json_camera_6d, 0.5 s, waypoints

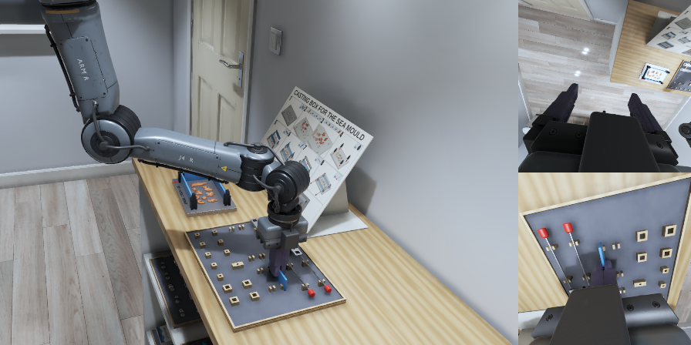R 40 205 1016, -8 90 44, -91 11 -39, 3. L -216 -612 1456, -8 89 44, 40 43 -81, 94. Base. Camera 665, 8 -89 -44
{"right": {"position": [0.040, 0.205, 1.016], "rotation": [0.400, 0.429, -0.810, -0.913, 0.111, -0.393], "gripper": 0.003}, "left": {"position": [-0.216, -0.612, 1.456], "rotation": [0.912, -0.117, 0.392, 0.402, 0.432, -0.807], "gripper": 0.094}, "base": [0.000, 0.000, 0.000]}

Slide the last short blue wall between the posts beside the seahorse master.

{"right": {"position": [0.038, 0.170, 1.007], "rotation": [0.400, 0.435, -0.807, -0.913, 0.115, -0.391], "gripper": 0.000}, "left": {"position": [-0.216, -0.612, 1.456], "rotation": [0.912, -0.117, 0.392, 0.402, 0.432, -0.807], "gripper": 0.094}, "base": [0.000, 0.000, 0.000]}
